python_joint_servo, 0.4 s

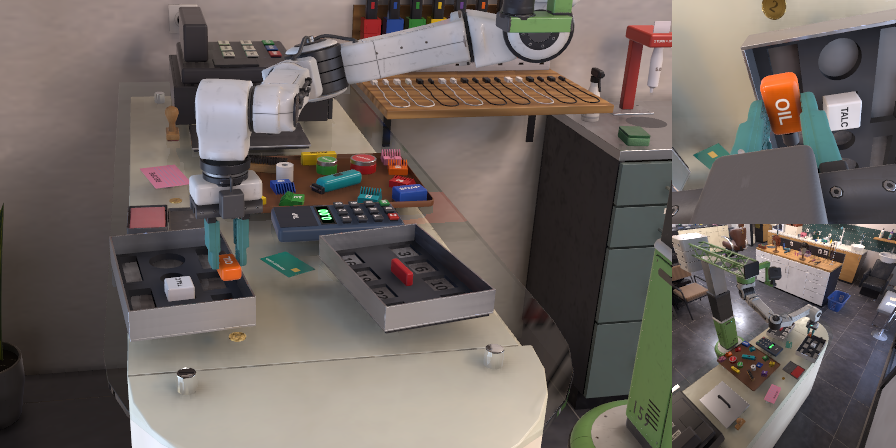R joints 16 76 -85 93 76 -96 -22, 863 230 1095, -1 -1 -100, 99 15 -1, 29. Torso joints 586. Base. Camera 951 1457 1660, -18 -90 -38, -98 19 3
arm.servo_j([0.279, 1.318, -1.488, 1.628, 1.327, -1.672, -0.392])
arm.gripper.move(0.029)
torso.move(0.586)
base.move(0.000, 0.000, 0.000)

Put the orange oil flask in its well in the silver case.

arm.servo_j([0.261, 1.289, -1.511, 1.583, 1.293, -1.627, -0.396])
arm.gripper.move(0.024)
base.move(0.000, 0.000, 0.001)
